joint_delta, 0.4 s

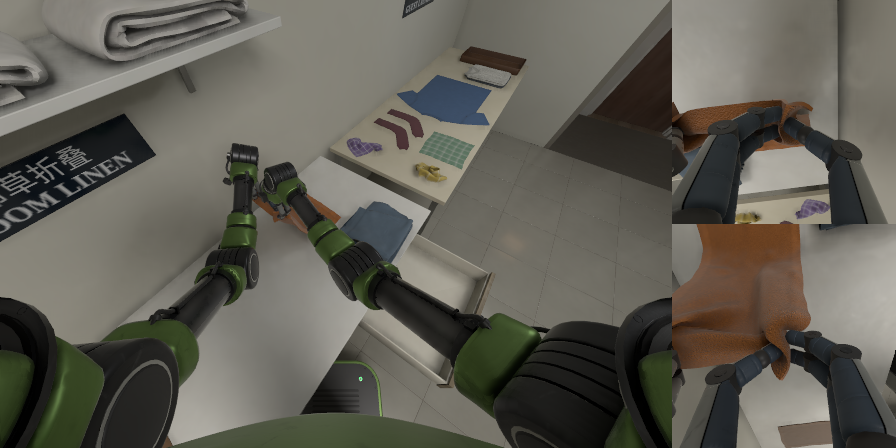R joints -36 46 53 10 -60 164, 646 212 1099, 0 0 -100, -64 -76 0, 1, tips 0 -9 142, 12 10 144, -12 9 144. L joints 5 38 68 -20 -72 -148, 737 319 1104, 0 0 -100, 80 60 0, 0, tips 0 7 141, 12 -9 144, -12 -10 145. Torso joints 801. Base. Head 0 55. Camera 108 2 1796, 57 0 -82, 0 -100 0

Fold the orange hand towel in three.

R500499499500501500499t500521487i500481491m500483492 L500499499500502501500t500479488i500518492m500519491 T506 B500500500 E499500
